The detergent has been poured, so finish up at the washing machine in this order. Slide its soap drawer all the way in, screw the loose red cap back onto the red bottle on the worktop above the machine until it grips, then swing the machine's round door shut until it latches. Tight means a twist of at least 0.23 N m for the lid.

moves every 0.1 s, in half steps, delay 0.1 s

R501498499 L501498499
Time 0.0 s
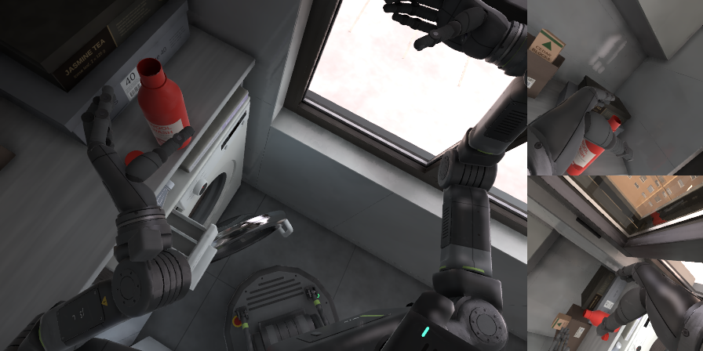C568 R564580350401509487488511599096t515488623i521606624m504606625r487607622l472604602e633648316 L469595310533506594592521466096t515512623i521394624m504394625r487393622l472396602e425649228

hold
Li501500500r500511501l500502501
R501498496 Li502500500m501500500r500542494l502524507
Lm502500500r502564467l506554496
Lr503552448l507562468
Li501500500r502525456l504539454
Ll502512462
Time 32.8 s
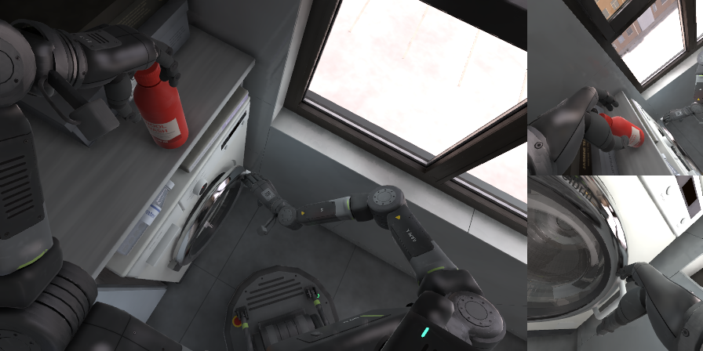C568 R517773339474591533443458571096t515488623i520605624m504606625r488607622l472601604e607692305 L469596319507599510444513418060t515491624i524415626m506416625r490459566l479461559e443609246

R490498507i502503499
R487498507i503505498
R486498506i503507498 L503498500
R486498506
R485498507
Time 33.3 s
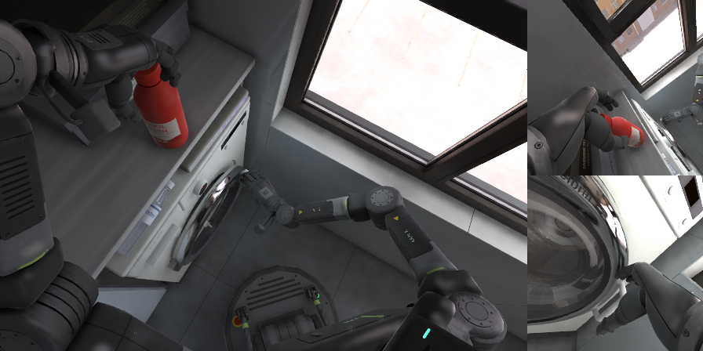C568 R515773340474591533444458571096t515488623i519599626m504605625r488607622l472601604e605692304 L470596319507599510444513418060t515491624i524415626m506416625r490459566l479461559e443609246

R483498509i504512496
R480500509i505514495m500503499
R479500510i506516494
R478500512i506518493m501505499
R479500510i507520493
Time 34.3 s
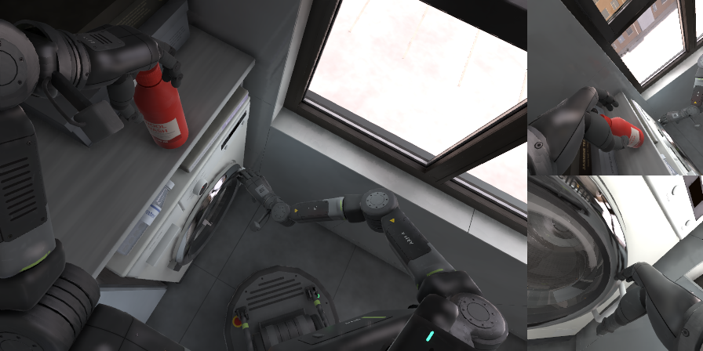C568 R512772342473590534445457572096t515488623i519594627m504603626r488607622l472601604e601693303 L470596318507599510444513418060t515491624i524415626m506416625r490459566l479461559e443609246

Ri508528487
Ri508526487m500498500
Ri508527486
R487492504i508527486m499497500
Ri508527485
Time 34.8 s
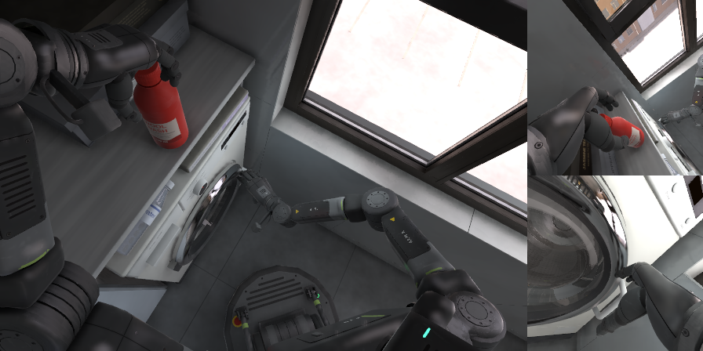C568 R513773342474590534445457572096t515488623i521602626m505608625r488607622l472602604e602693304 L470596319507599510444513418060t515491624i524415626m506416625r490459566l479461559e443609246

R490488502501496499500i508527485
R499484496i508527485
R518478484500496500500i508526485 L499498499
R536470471 L500498497
R553468465i504515490
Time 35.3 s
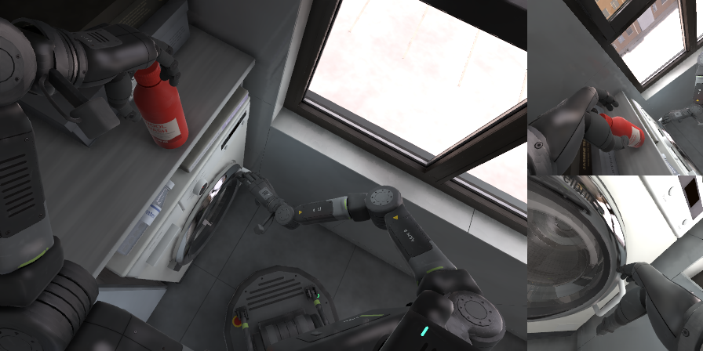C568 R516772339474591533444458571096t515488623i526619618m504607625r488607622l472602604e605692305 L469596319508599510444513418060t515491624i524415626m506416625r490459566l479461559e443609246

R562474460i497497502
R555480467i494484509
R538486475i494482509
R518492490e513492504
R504498496i498494502 L499498499
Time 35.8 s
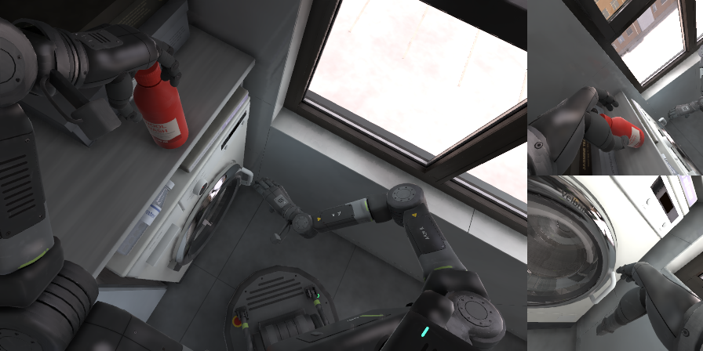C568 R528766331474591533444458571096t515488623i522609623m504607625r488607622l472602604e620689306 L470596319507599510444513418060t515491624i524415626m506416625r490459566l479461559e443609246

Ri499498501
hold
hold
hold
hold
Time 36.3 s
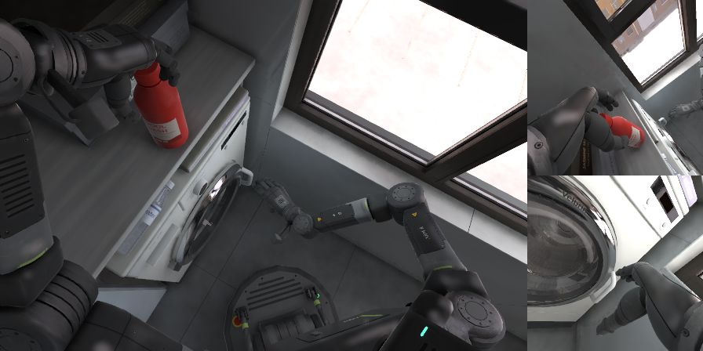C568 R528766331474591533444458571096t515488623i521606624m504607625r488607622l472602603e620689307 L469596319508599510444513418060t515491624i524415626m506416625r490459566l479461559e443609246

R501498499 L503498497
hold
hold
hold
hold
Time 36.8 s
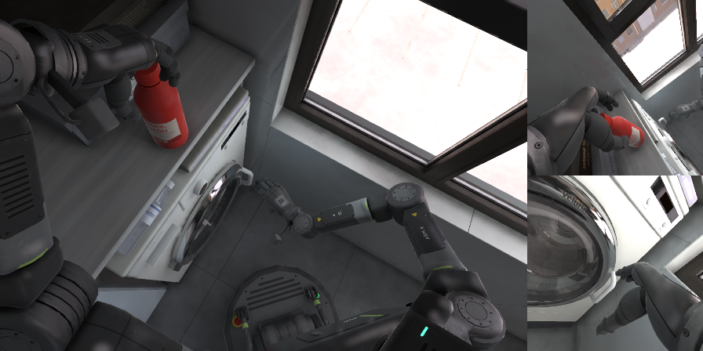C568 R528766331474591533444458571096t515488623i521606624m504607625r488607622l472602603e620689306 L469596319507599510444513418060t515491624i524415626m506416625r490459566l479461559e443609246

hold
hold
hold
hold
hold
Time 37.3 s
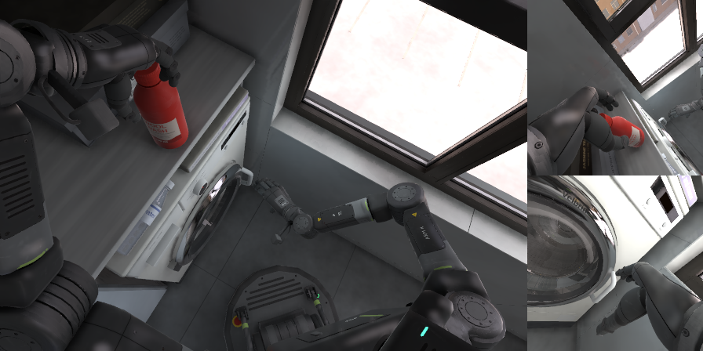C568 R528766331474591533444458571096t515488623i521606624m504607625r488607622l472602603e620689306 L469596319507599510444513418060t515491624i524415626m506416625r490459566l479461559e443609246

done
